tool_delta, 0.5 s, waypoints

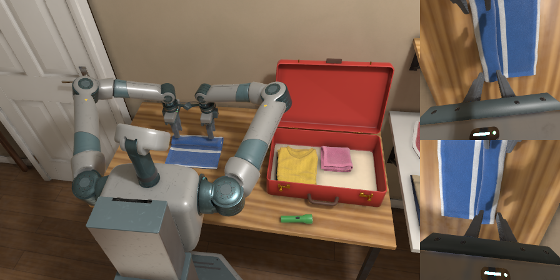R -130 1218 1223, 1 100 7, 18 -7 98, 38. L -297 1217 1248, 1 100 6, -18 6 -98, 38. Base. Camera 2050, -8 72 69, 99 11 0

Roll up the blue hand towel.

R501521519533499500500 L499476519467500500503
